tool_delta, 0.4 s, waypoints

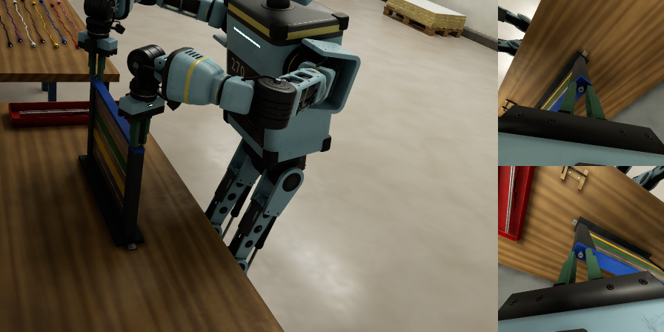R -363 621 1516, 0 100 0, 92 0 -38, 19. L -159 622 1134, -1 100 0, -58 -1 -82, 19. Base. Camera 946, 10 49 87, 98 -20 0

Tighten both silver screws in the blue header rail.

R500500500500500499484 L500500500500500500483 B500500500
